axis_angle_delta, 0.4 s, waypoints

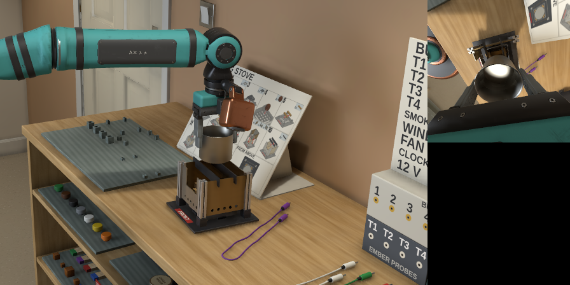R 567 -367 198, 1 0 -100, 90 -43 0, 82. Base. Camera -669 -1296 795, 74 56 -36, 62 -79 4

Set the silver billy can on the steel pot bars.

position: 0.0 0.2 0.1; gripper: 7.0
base: 0.0 0.0 0.0
